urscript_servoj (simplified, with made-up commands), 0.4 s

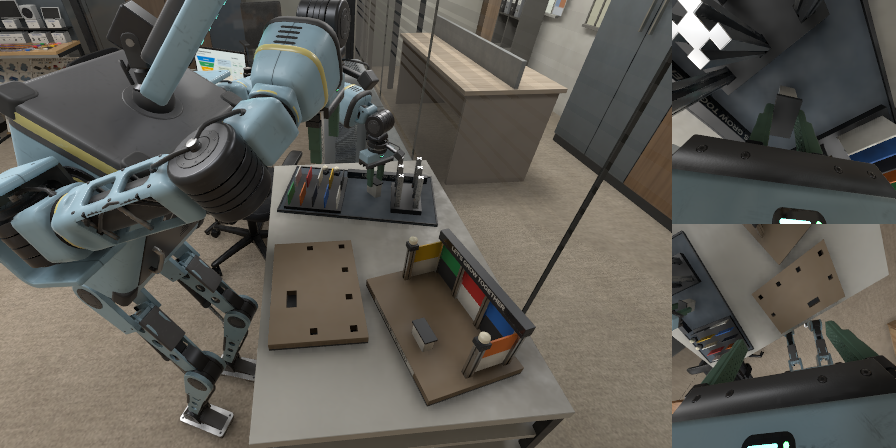R joints 137 -3 -70 75 -74 113 -95, 426 71 388, 0 0 -100, 0 -100 0, 110. L joints 123 73 -111 95 91 -74 -20, 477 480 58, 0 -1 -100, -66 -75 0, 29. Torso joints 397. Base. Camera 609 -534 699, -20 75 -63, 97 26 1
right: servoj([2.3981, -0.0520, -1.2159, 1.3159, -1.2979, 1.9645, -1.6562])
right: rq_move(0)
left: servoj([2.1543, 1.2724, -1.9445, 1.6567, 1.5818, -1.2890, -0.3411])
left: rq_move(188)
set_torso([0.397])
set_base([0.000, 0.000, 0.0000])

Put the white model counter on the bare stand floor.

right: servoj([2.4007, -0.0526, -1.2148, 1.3142, -1.2972, 1.9660, -1.6564])
left: servoj([1.9997, 1.2856, -1.7429, 1.6579, 1.5335, -1.3470, -0.3392])
left: rq_move(255)
set_torso([0.396])
